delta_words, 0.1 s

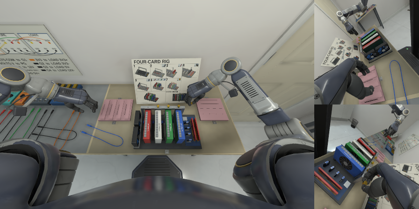R 191 479 319, 1 100 0, -98 1 -17, 5, tips 15 37 124, 24 58 125, 6 57 125, -10 42 56, -22 42 51. L -333 437 248, 0 100 0, -98 0 -18, 39, tips 15 -20 124, 23 -73 125, 7 -74 125, -10 -40 66, -21 -39 59. Base. Head 0 57. Camera 645, 0 84 54, 100 0 0

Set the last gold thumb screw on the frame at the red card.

R left 51 up 16 near 2 tipaway 0 close 5t501511497i499494498m500495498r500500500l500500501 L right 0 close 1t500500500m500500500r500500500l501499500 B500500500 E499500
